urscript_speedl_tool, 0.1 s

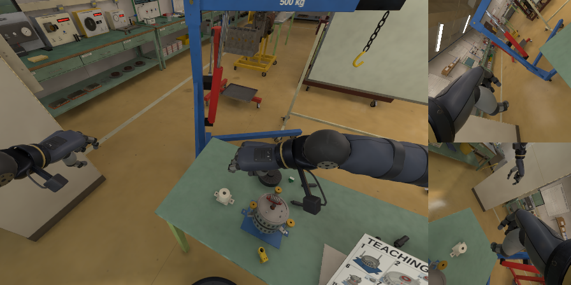R 80 405 276, -12 93 35, -98 -16 9, 22, tips 15 21 124, 16 72 125, 6 43 75, -10 40 66, -22 39 59. L -383 401 336, -14 92 38, -34 31 -89, 26, tips 15 -18 124, 15 -75 125, 6 -44 74, -10 -40 66, -21 -39 60. Base. Camera 1603, 0 72 70, 100 0 0

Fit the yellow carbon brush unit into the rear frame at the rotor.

speedl(in_tool([0.174, -0.098, 0.104, -0.02, 0.04, -0.45]), a=5) # right
rq_move(196) # right
set_thumb([0.000, 0.000, 0.000]) # right
set_index([0.000, 0.000, 0.000]) # right
set_middle([0.000, 0.000, 0.000]) # right
set_ring([0.000, 0.000, 0.000]) # right
set_little([0.000, 0.000, 0.000]) # right
speedl(in_tool([0.000, 0.000, 0.000, 0.00, 0.00, 0.00]), a=5) # left
rq_move(186) # left
set_thumb([0.000, 0.000, 0.000]) # left
set_index([0.000, 0.000, 0.000]) # left
set_middle([0.000, 0.000, 0.000]) # left
set_ring([0.000, 0.000, 0.000]) # left
set_little([0.000, 0.000, 0.000]) # left
set_base([0.000, 0.000, 0.00])
